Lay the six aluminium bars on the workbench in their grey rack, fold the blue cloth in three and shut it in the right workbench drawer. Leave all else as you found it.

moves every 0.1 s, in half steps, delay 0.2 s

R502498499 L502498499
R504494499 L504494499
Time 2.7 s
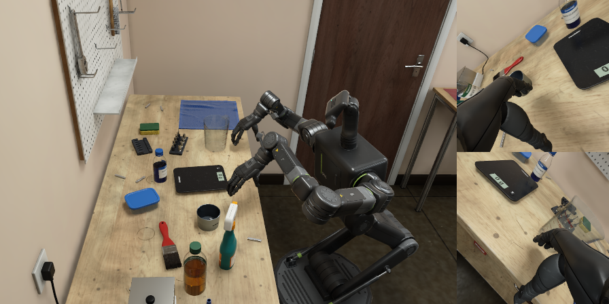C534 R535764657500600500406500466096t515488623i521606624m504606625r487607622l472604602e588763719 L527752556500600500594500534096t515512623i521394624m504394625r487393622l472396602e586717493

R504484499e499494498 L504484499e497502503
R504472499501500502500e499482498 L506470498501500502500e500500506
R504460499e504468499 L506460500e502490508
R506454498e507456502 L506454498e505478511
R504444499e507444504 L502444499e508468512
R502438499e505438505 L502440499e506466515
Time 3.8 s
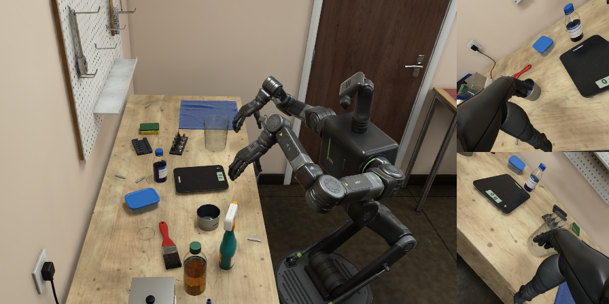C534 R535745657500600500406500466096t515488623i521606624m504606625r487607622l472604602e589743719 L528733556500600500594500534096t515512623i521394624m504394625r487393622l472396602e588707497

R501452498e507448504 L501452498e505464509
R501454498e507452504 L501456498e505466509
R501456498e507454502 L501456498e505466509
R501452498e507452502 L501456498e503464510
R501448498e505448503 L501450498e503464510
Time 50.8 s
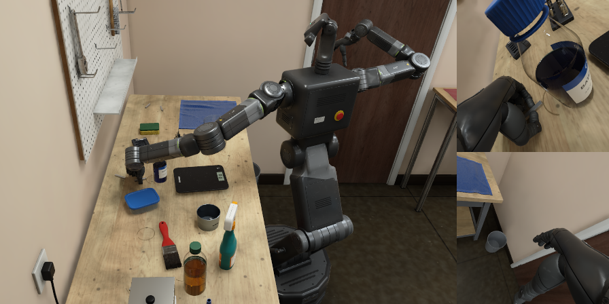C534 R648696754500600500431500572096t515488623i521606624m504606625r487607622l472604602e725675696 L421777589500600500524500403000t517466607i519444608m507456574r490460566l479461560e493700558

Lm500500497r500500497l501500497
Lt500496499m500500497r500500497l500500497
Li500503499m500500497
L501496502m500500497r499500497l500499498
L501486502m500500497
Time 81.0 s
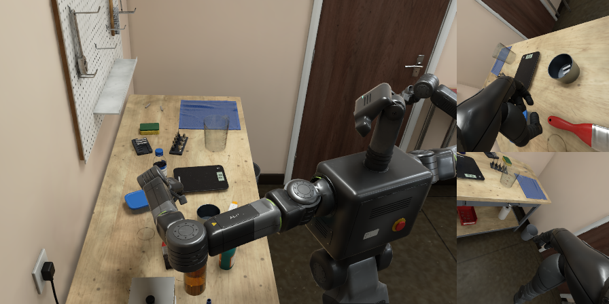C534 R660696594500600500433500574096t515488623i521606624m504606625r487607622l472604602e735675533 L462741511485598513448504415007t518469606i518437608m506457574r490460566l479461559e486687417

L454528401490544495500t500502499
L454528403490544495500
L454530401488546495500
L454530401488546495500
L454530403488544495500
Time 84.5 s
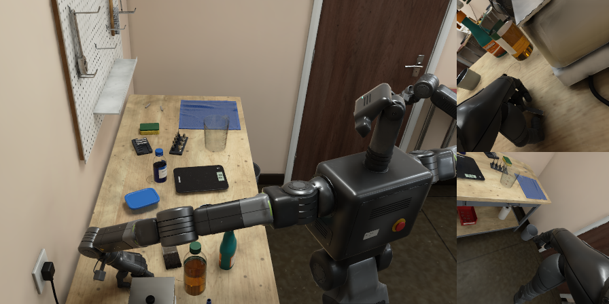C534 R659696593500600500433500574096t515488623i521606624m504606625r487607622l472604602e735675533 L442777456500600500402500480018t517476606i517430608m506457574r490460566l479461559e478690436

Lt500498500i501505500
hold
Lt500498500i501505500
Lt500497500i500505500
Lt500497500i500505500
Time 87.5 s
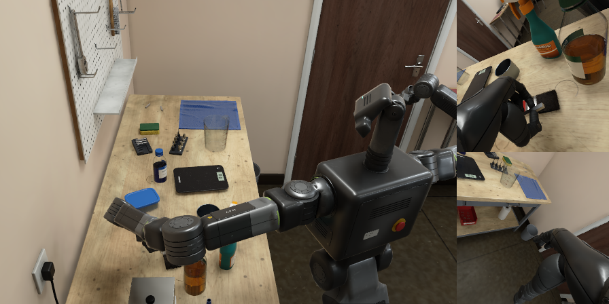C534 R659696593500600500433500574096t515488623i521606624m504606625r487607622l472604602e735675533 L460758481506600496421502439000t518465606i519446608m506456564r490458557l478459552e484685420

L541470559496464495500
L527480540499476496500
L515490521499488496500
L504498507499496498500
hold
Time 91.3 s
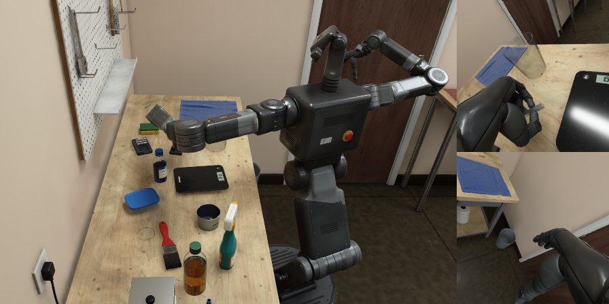C534 R651696717500600500433500574096t515488623i521606624m504606625r487607622l472604602e726675657 L464750622513599496447503415000t518465606i519446608m506456564r490458557l478459552e478684541

B563476500
Lt499497500i500505498 B560477500
B556479500
B554480500
B550481501
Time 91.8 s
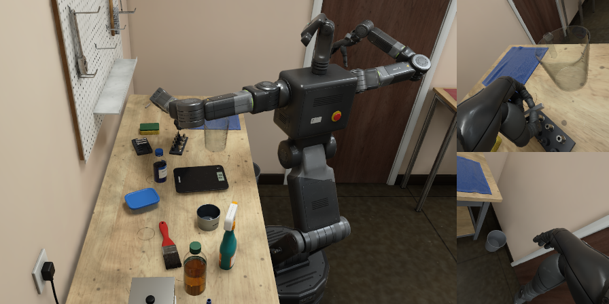C534 R648696759500600500433500574096t515488623i521606624m504606625r487607622l472604602e723675701 L461750663513599496447503415000t518465606i519446608m506456564r490458557l478459552e475684584

B546482501
B543483500
B538485499
B534487500
B529489500
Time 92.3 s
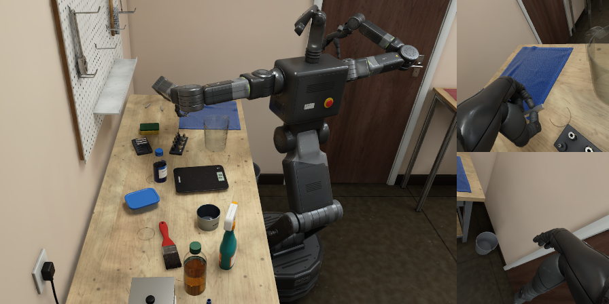C534 R646696786500600500433500574096t515488623i521606624m504606625r487607622l472604602e721675728 L459750690513599496447503415000t517465607i519446608m506456564r490458557l478459552e473684611

B524491500
B519493500
B514495500
B509497500
hold
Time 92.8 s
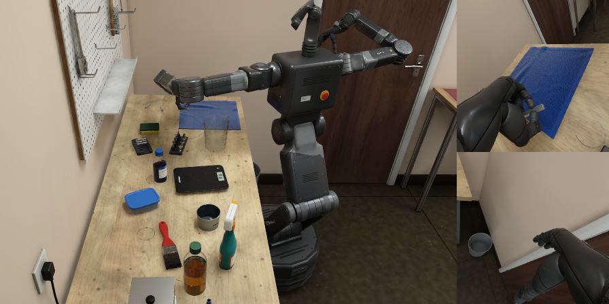C534 R645696801500600500433500574096t515488623i521606624m504606625r487607622l472604602e720675740 L458750704513599496447503415000t517465607i519446608m506456564r490458557l478459552e472684623

hold
hold
L479506471501486498500
L456514444501472496500
L439522420500460494500
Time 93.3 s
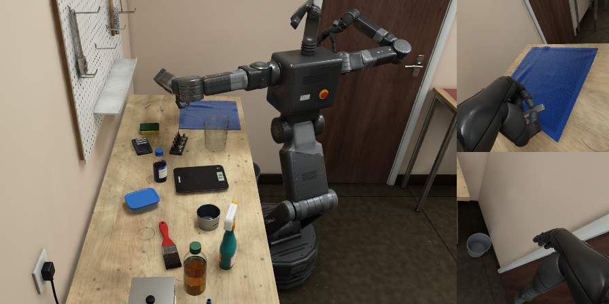C534 R645696802500600500433500574096t515488623i521606624m504606625r487607622l472604602e720675742 L457750706513599496447503415000t517465607i519446608m506456564r490458557l478459552e472684625

L433524414500456494500
L429524406502454493500
L429524406502454493500
L428524405500452492500
L429524406500452492500e515510481
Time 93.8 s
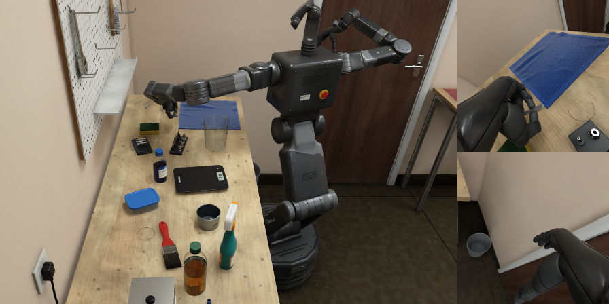C534 R645696802500600500433500574096t515488623i521606624m504606625r487607622l472604602e720675742 L442756685519598503481507402000t517465607i519446608m506456564r490458557l478459552e479684614

Re500500500 L429524406500452494500e513518486
Re501496498 L429524406500454494500e513532488
L431522408500454494500e508542493
L434526411500456494500e506556498
L448532430501468496500e498554509
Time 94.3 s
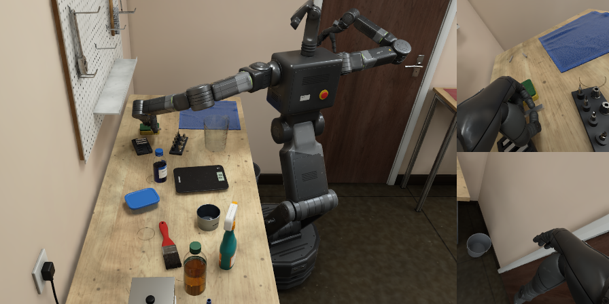C534 R645696802500600500433500574096t515488623i521606624m504606625r487607622l472604602e720675742 L426762664522597512519508402000t517465607i519446608m506456564r490458557l478459552e482687611

L466534454499482498500t501497498i501504497e492544517
L482520480e492522515
L494508495498498501500
L501500502
hold
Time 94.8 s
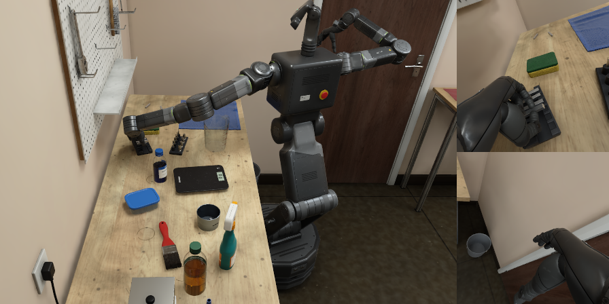C534 R644696802500600500433500574096t515488623i521606624m504606625r487607622l472604602e720676743 L414769648523596518541507409000t518466606i519446608m506456564r490458557l478459552e481698614

hold
hold
hold
L500496506
hold
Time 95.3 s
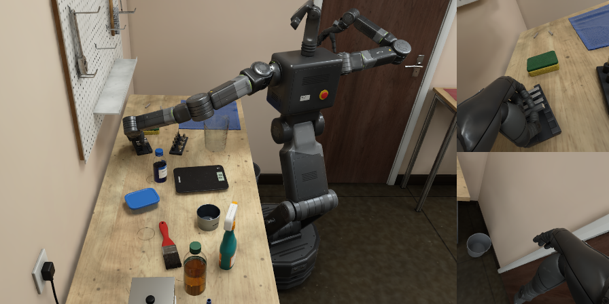C534 R644696802500600500433500574096t515488623i521606624m504606625r487607622l472604602e720676743 L414769648522596518542507409000t518466606i519446608m506456564r490458557l478459552e482698613

hold
hold
L499498504500490500500
L497500505502482499500e520514482
L499500504502482499500
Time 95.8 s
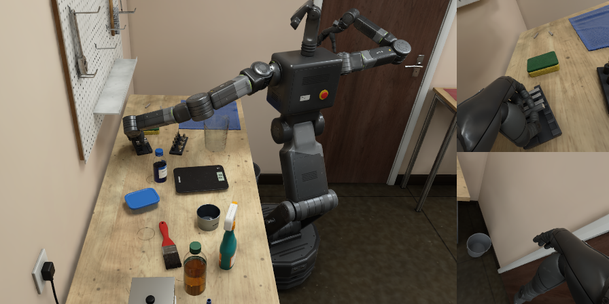C534 R644696802500600500433500574096t515488623i521606624m504606625r487607622l472604602e720676743 L414769649522596518544507410000t518466606i519446608m506456564r490458557l478459552e482698613

L499500504500488500500
L499502504500494500500
L499508504e504514501
L499510502e505520503
L501508502e505518503
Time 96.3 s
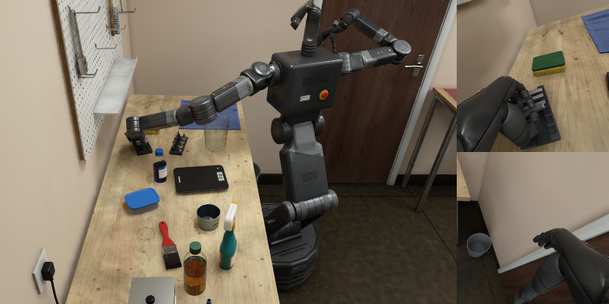C534 R645696802500600500433500574096t515488623i521606624m504606625r487607622l472604602e720676743 L413770649521596521552507415000t518466606i519446608m506456564r490458557l478459552e485700610

L502506501
L501506502
L501504502
hold
hold
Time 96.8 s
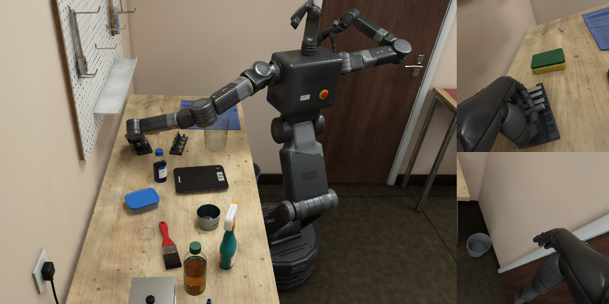C534 R644696802500600500433500574096t515488623i521606624m504606625r487607622l472604602e720675742 L413772649521596521552508415000t518466606i519446608m506456564r490458557l478459552e485703611

hold
Lt500498500i500502499
Lt501500500i500501500
Lt500501500i500499500
Lt500502500i500498500
Lt500503500i500497499
Lt500503500i500497500
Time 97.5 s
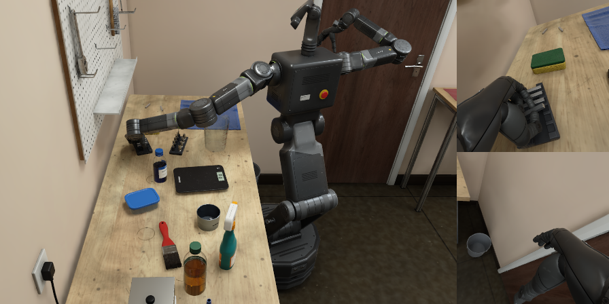C534 R644696802500600500433500574096t515488623i521606624m504606625r487607622l472604602e720675742 L413772649521596521552508415001t519466607i519446608m506456564r490458557l478459552e485703611

Li499495500m500501503r500500502l500500502
Lt499499500m500500506r500502504l500501504
L501496504t499498500m500501507r500501504l500501503
Lm500500506r499499504
L501492502m500501503r499499503l500500502
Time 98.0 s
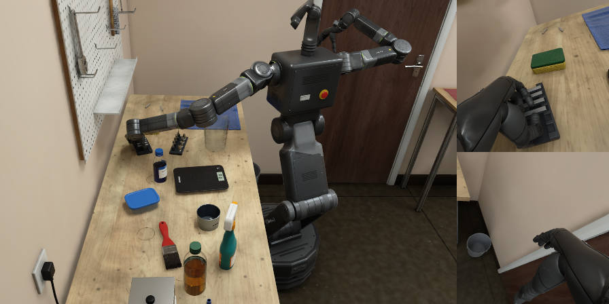C534 R644696802500600500433500574096t515488623i521606624m504606625r487607622l472604602e720675742 L413772649521596521552508415006t518469607i518440608m506456567r490458559l478460554e485703611

L501490502m500500502r500500502
L501480502498496501500m500500502
L501464504498492501500r500501501l501500502
L503444516496488501500r500501501
L503428537497484503500r500501501
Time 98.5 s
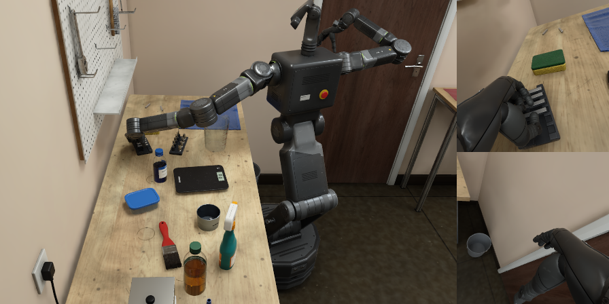C534 R644696802500600500433500574096t515488623i521606624m504606625r487607622l472604602e720675742 L413770649520596521553507415005t517468607i518439608m506457573r490458564l478460557e486702610

L505436565495478504500r500501501
L504460593493472504500r500501501l500501501
L506482611490470503500
L506494619490468503500
L507498617490468503500
